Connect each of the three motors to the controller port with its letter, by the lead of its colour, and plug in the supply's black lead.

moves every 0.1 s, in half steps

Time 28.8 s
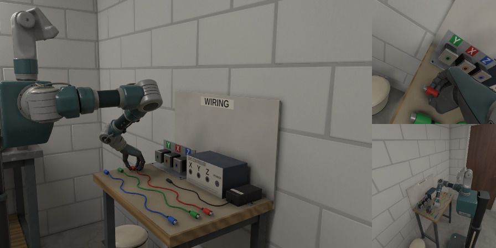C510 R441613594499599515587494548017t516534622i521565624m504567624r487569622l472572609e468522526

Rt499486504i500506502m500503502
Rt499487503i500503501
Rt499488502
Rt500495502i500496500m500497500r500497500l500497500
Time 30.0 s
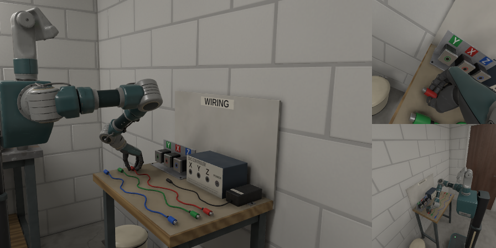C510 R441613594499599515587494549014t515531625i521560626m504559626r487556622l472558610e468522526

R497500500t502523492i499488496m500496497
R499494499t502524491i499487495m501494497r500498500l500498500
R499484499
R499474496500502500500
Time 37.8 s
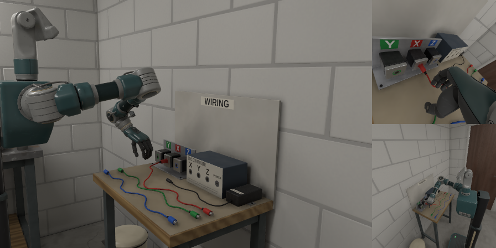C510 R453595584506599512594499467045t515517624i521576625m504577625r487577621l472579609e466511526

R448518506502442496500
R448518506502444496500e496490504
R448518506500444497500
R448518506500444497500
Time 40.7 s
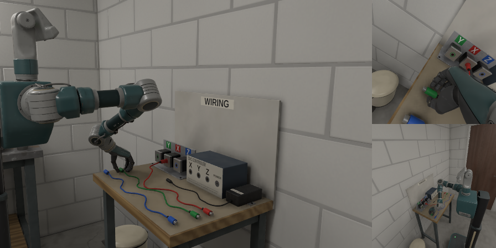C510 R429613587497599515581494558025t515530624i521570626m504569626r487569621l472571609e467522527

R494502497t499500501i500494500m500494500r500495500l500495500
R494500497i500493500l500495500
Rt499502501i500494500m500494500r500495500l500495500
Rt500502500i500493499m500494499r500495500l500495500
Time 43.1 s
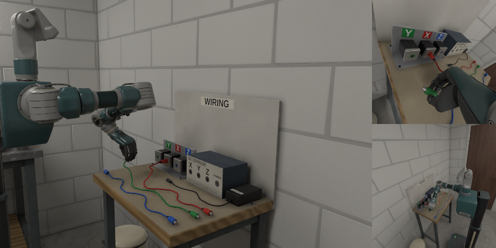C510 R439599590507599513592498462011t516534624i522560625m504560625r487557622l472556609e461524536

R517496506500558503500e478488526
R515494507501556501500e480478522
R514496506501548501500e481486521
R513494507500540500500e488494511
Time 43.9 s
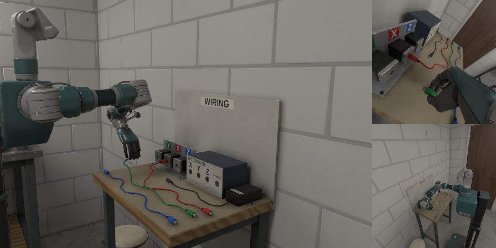C510 R444597592511599509557501418011t516534624i522560625m504560625r487557622l472556609e457522542

hold
hold
hold
hold
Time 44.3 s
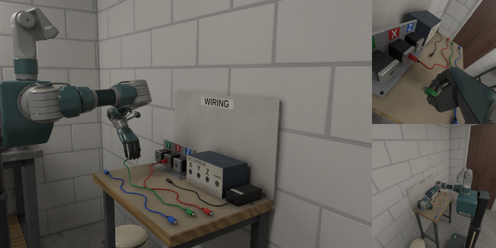C510 R444597592511599509558501418011t516534624i522560625m504560625r487557622l472556609e457522542

hold
R500500500
R514506509497502503500
R529512519494502506500
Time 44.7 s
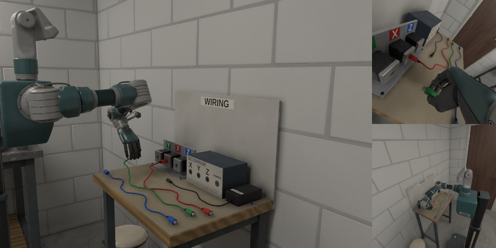C510 R446598593511599508557500418011t516534624i522560625m504560625r487557622l472556609e457522542

R545516529494500508500
R553518535496500507500
R553514535496500504500
R546506533
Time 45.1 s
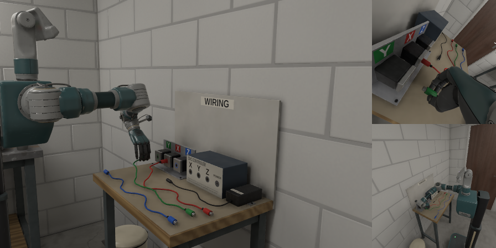C510 R456602600505600504557500418011t516534624i522560625m504560625r487557622l472556609e454526544

R536502526
R526502519
R517500512
R511498509
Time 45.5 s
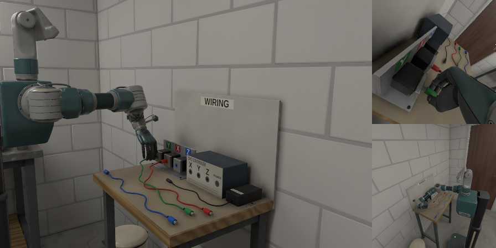C510 R463602604505600503557500418011t516534624i522560625m504560625r487557622l472556609e452527547

R507498504
R506500503
R504500504e504552490
R504498504e504554493
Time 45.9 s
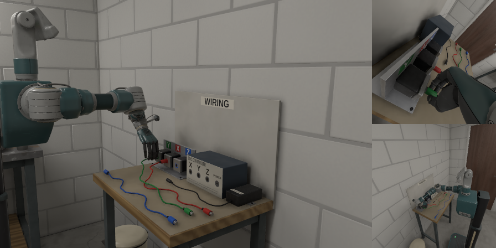C510 R464602606505600504558500418011t516534624i522561625m504560625r487557622l472556609e452531546

R506502500e500530500
hold
hold
hold
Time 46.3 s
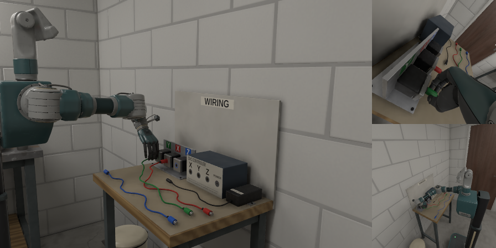C510 R464602606505600504557500418011t515534624i522560625m503561625r487557623l472556609e452535546

R504500502t503527489i498484494m501492496r501497499
R504500504t506540478i498477490m501487494e496512501
R506500506t507544474i498474488m501486493e494516503
R508500509t508544473e491514505
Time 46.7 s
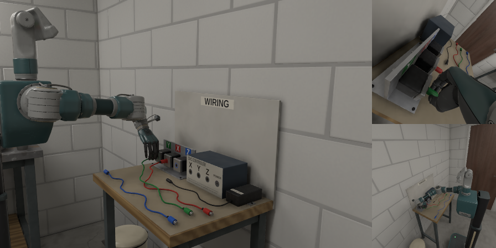C510 R465602607505600504558500418010t513536623i519561625m503561625r487557623l472556609e452536546

R513498510i501473487m501485493r500497499
R515500513i499472487r500496499l500499500
R517500517t509543474r501491496
R518498519
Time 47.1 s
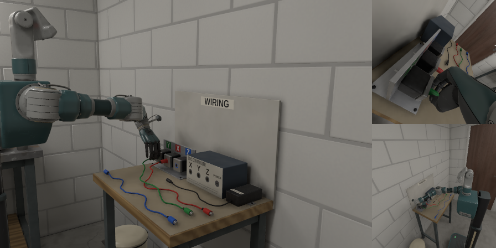C510 R466602608504600503557500418010t511537623i522561626m502562626r487557623l472556609e449537548

R518498519
R518498519t511543474i497470486m503482492l500499500
hold
R512500513
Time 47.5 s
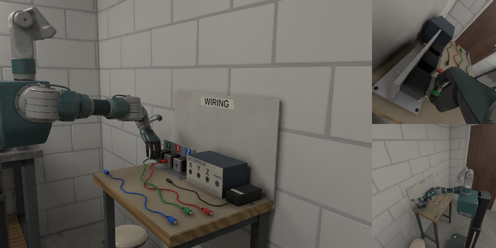C510 R467602608505600503557500418010t511537623i521562626m505562626r487556622l472555609e448538549

R504500504
R497500494
R492500489
R488500487
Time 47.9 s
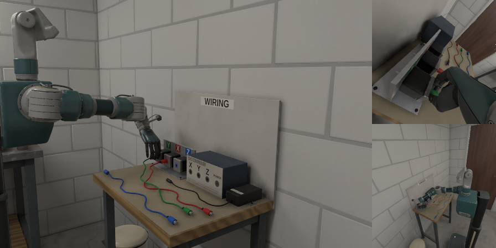C510 R466602608506600504557500418010t512537623i522561626m506562626r488555622l472555609e451537547

R488500487
hold
hold
R490500493t509544474i497471486r501494497
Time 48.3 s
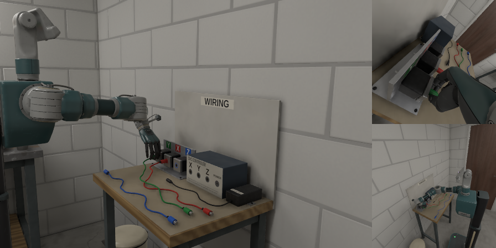C510 R466602607506600505557500418010t513536623i523560626m506561626r488555622l472555609e452537546

R493500496t506532485i497481492m499490495r500500499l499505501
Rt503504498i499500498m498504498r500511500l499516501
R490496493t503484501i500514499m499513499r500515500l500520500
R485478487t503480501i500516499m499515499r500520500
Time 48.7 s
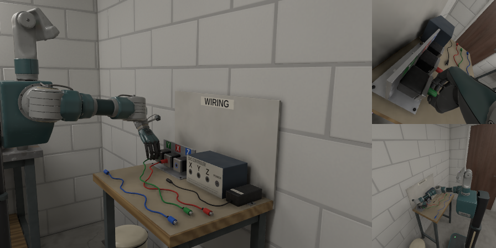C510 R465601607506600504558500418023t515530624i521567625m505569625r488567622l471571610e452537546

R479456484t500478501i499515500m499513501l501510499e511470495
R457446475500496500500t500490500i500506500m499505500r500507500l501506499e519442485
R437450463500486500500t500498500
R427470459501468499500t500502500i500499500m500499500
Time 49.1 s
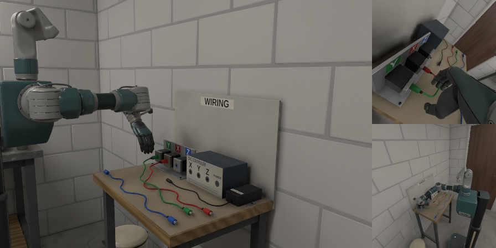C510 R456591600506600505563500423047t515516624i521577625m504577625r488577622l472579609e456527542

R429496460501452499500
R434510466500442497500i500499500e500420492
R440512469500440497500
R443510472502442496500
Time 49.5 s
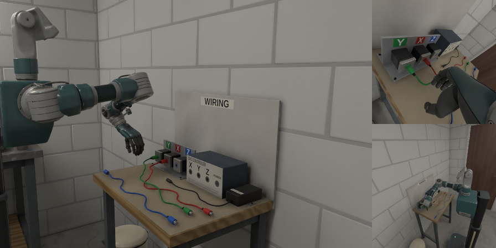C510 R443593593506599509589499455045t515517624i521576625m504576625r488577622l472579609e458515539

R443516472501440499500
R445516472503440497500e510502487
R445516472502442496500e507504490
R444518473502442496500e503500494
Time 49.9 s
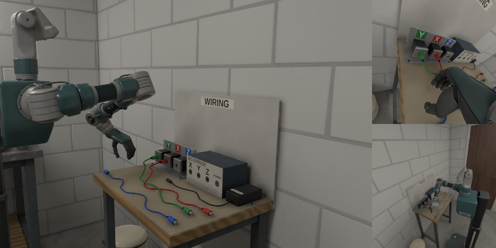C510 R431597587504599512600497496045t515517624i521576625m504576625r488577622l472579609e460514536

R443520475502440496500e506498494
R444522473503442497500e503500497
R447524473503446497500e510516493
R454520478500452497500e514526489
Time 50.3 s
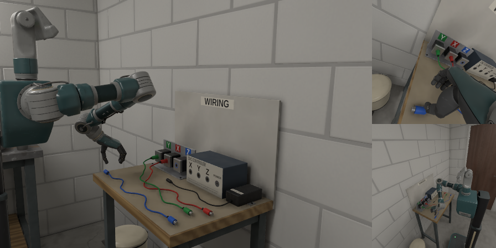C510 R420601582500599515593494537045t515517624i521576625m504576625r488577622l472579609e461515536

R462518481500460497500e509526492
R471514487501470499500e509518492
R479508492501480499500e507516493
R489502497501490499500e507512493
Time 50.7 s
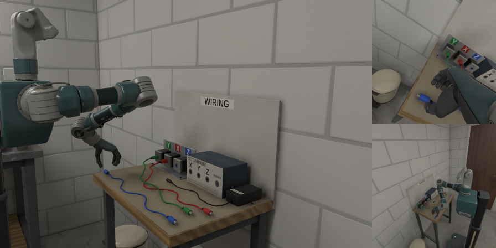C510 R415604579498599515584493554045t515517624i521576625m504576625r488577622l472579609e463519534

R496502498
R497500500500500500500
hold
R497502500t500503500i500498500m500497500r500497500l500496500
R497514500500498500500t500505500i500496500m500495500r500495500l500494500
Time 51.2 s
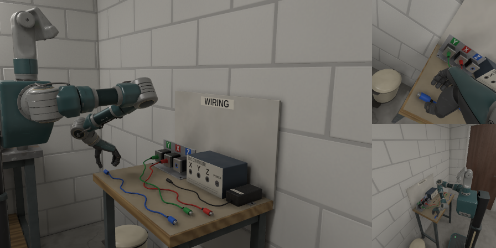C510 R415604579498599515583493555042t515518624i521575625m504575625r488575622l472577609e463520534

R496526501499496501500i500496500m500495500l500494500e507532493
R494532500t500504500i500496500m500495500r500495500l500496500e510548490
R496532498499498501500t500504500i500496500
R496526498500498500500t500505499i500498500
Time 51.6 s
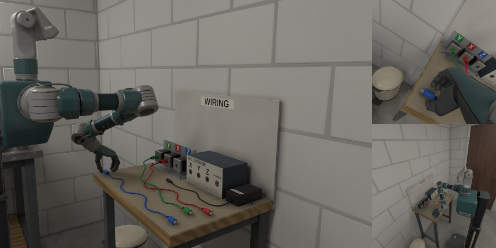C510 R415611579497599514582495557032t516523624i521570625m504569625r488570622l472572609e464527533

R496518501500498500500t502524493i499488497m500494498
R496512501t500503500i500499500m500499500
R497510500t501516495i500491498m500495498
Rt498487503i501505502m500503501
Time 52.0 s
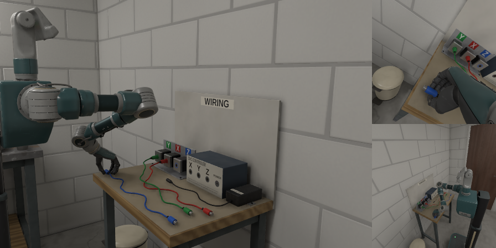C510 R415613579497599515582494557015t516536622i521565624m504566624r488569622l472572609e464529533

Ri500504501
Rt499486503i500505501
Rt499488503i500502501m500504502
Rt499494502i500497500m500499501r500497500l500497500
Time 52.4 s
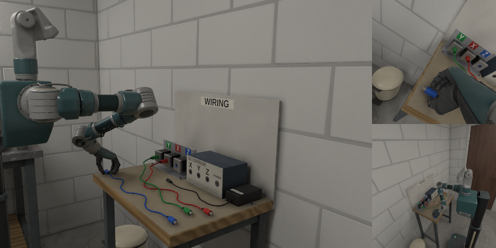C510 R415613579497599515582494557025t515530623i521570626m504568625r488569622l472572609e464529533

R494502497t500499502i500494500m500496501r500495500l500495500
R494500497t500501501i500493500m500495500l500495500
Rt500502501i500494500m500494500r500495500l500495500
Rt500503500i500494500m500493499r500495500l500495500
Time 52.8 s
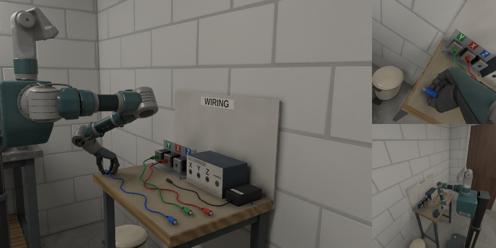C510 R414613579497599514582494557017t515532624i521563626m504564626r488564622l472566609e464529533

Rt500504500i500493499m500494499r500495500l500495500
Rt500499500i500499500m500494500r500495500l500495500
Rt500504499i500496499m500499500r500494500l500493500
Rt501513495i499492497m500498498
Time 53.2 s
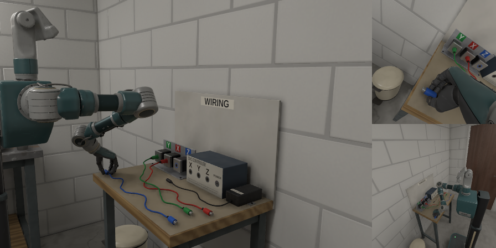C510 R414612579496599514582495557014t515531625i521561626m504560626r488557622l472559609e464529533

R496500498t502522492i499488496m500496498
R497494500t502524491i499486495m501493497r500497500
R499484499
R502474496500502500500
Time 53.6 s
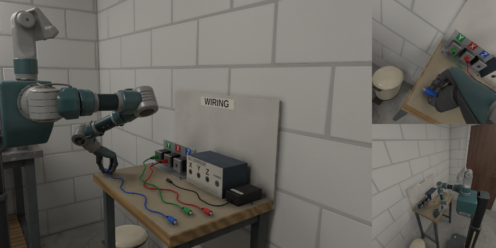C510 R414611579496599514582495557012t516534624i521560626m504560625r488555622l472556609e464528533

R510466493500512500500
R521462491501526501500l500499500
R536462485501538501500
R547464483501546501500
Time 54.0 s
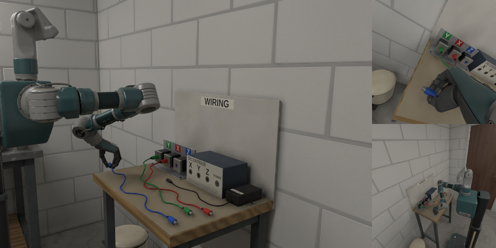C510 R421603576498599516592495539012t516534624i521560626m504560625r488555623l472555609e466525530

R558474477499554501500
R564484474499558501500
R567490472500558503500e515488469
R569494470501558501500e515472472
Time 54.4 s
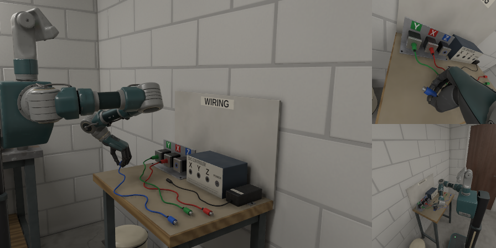C510 R435600571503599515600497499012t516534624i521560626m504560625r488555623l472555609e470524523

R569494470501558501500e510466473
R570496472499558501500e510474473
R570496472499558501500
R570494472501558501500e512488466
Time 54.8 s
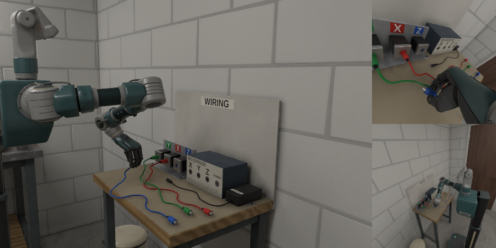C510 R450599565508599513590498457012t516534624i521560626m504560625r488555622l472555609e473519517

R569498470500558503500e509482469
R566494473500556503500e509486469
R557494476500548500500
R547496480500540500500
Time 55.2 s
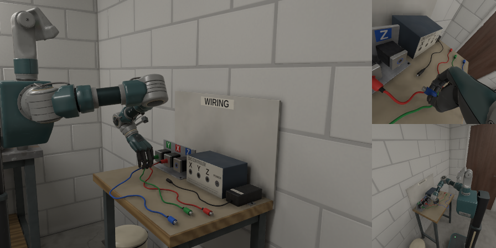C510 R464598559511599509568500427012t516534624i521560626m504560625r488555622l472555609e475516510

R536496485500530500500
R524498491500522500500
R511498495500512500500
hold
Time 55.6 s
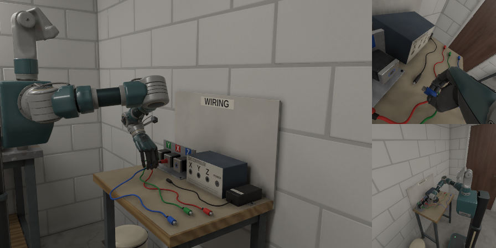C510 R469598557511599508557500418012t516534624i521560626m504560625r488555622l472555609e476517507

hold
hold
hold
R514506509499498501500
R529512519497496503500
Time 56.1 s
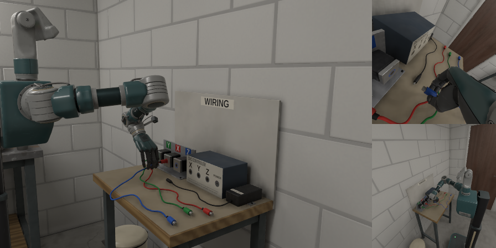C510 R470598558511599508558500418012t516534624i521560626m504560625r488555622l472555609e476518507

R545516529496494504500
R552514534498494504500
R552510534
R546506533500498500500
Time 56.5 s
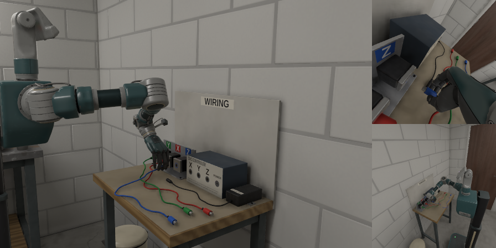C510 R480602565507600507560501420012t516534624i521560626m504560625r488555623l472555609e475520510

R535502528
R525500520
R517500512
R511500509
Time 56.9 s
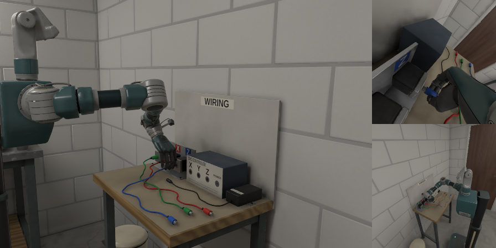C510 R487602570507600506561501421012t516534624i521560626m504560625r488555623l472555609e474521513

R506498506
R506498506
R504498504
R504500504
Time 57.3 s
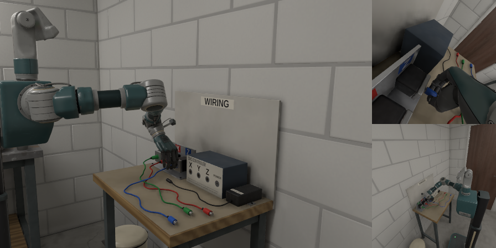C510 R488602571507600506561501421012t515534624i521560626m504560625r488555623l472555609e474521513

hold
hold
hold
R501498504t504534484i499479492m500490496
R503498506t507545474i499473487m500486493
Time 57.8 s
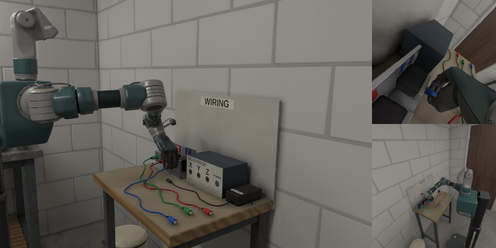C510 R489602571507600506561501421011t515534624i521560626m504560625r487556623l472555609e474521514

R505498509t507545473i498472487
R508500511t507545472m501485493r500497499
R511500514i499471486r500496499l501499500
R515498519t507545473r501490496
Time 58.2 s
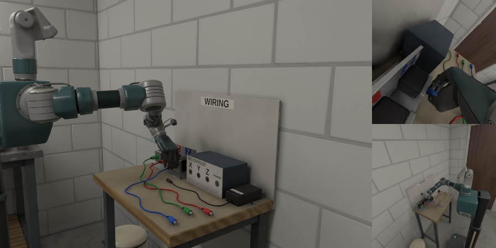C510 R490602572507600506561500420010t514536623i521560626m504561626r487557623l472555609e474522515

R518498522
R519498523
R519498523t510545473i499469486m501483492r502490496l500499500
R517498520
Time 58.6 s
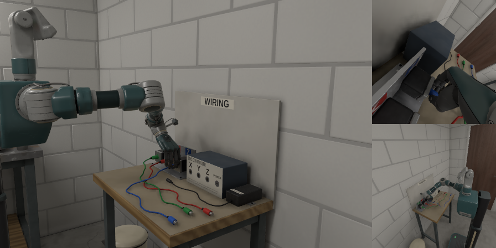C510 R491602573507600505560500420010t512536623i520561626m503561626r487554622l473554609e473522517

hold
R514500517
R505500509
R496500499
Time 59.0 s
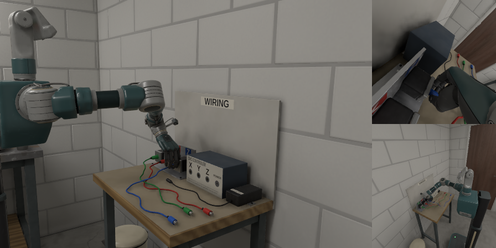C510 R491602573507600506561500420010t512536623i520561627m503561626r487554622l473553609e473522517

R492500491
R487500490
R489500491
Rt508547472i499468484m502483492l500499500
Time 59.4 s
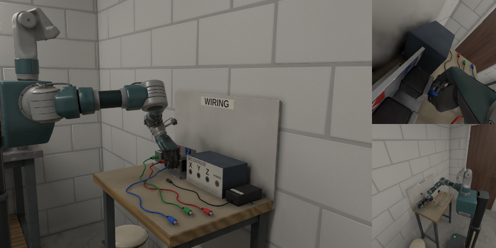C510 R490602572508599507561501421010t514535624i521560627m503560626r488552622l473553609e474521514

hold
hold
R493500496t507542476i499472487m500486493r500496498l499502501
R494500497t503521491i500489495m499498497r500507500l498510502
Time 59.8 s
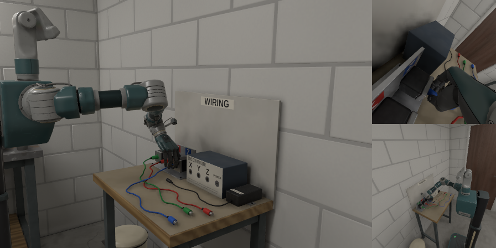C510 R490602572508599507561501421010t515535624i521560627m505560626r488553622l472554609e474521514

R494500497t501493499i500509498m499512499r500519500l499518501
R493498496t500482501i500515499m499513499r500523500l499521500
R489480491t500479501i500516499m499516500r500519499l501516499
R482458487i500511500m499509500r500509499l501510499
